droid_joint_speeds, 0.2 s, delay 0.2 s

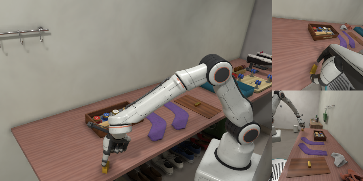R joints -44 30 97 -55 71 117, 568 335 82, 14 22 -97, 37 -92 -15, 37, tips 21 26 177, 21 107 178, 9 62 105, -14 57 94, -30 55 84. Torso joints 486. Camera 63 1028 871, 43 -79 -45, -86 -51 7

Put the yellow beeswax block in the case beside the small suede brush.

[0.00, 0.14, 0.03, -0.01, -0.17, 0.17, 0.76, -0.003, -0.011, 0.003, 0.000, 0.000, 0.000, 0.000, 0.000, 0.000, -0.005, -0.002, 0.004, 0.000, 0.000, 0.000, 0.000]
